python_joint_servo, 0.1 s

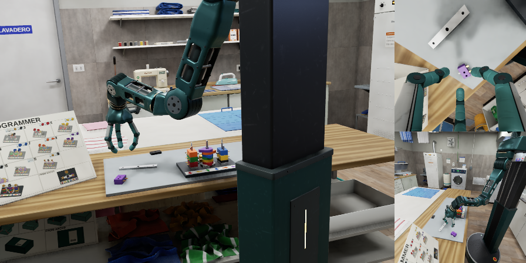R joints -17 19 89 -22 -74 -147, 533 92 133, 0 0 -100, -96 29 0, 50, tips 0 -33 153, 29 17 152, -29 17 153. Torso joints 834. Base. Camera -602 658 473, 75 -61 -23, -64 -77 -5
arm.servo_j([-0.288, 0.324, 1.561, -0.384, -1.293, -2.563])
arm.gripper.move(0.050)
arm.move_thumb(0.000, -0.033, 0.153)
arm.move_index(0.029, 0.017, 0.152)
arm.move_middle(-0.029, 0.017, 0.153)
torso.move(0.834)
base.move(0.000, 0.000, 0.000)

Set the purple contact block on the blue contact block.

arm.servo_j([-0.337, 0.266, 1.489, -0.328, -1.133, -2.627])
arm.move_index(0.029, 0.016, 0.152)
arm.move_middle(-0.028, 0.017, 0.153)
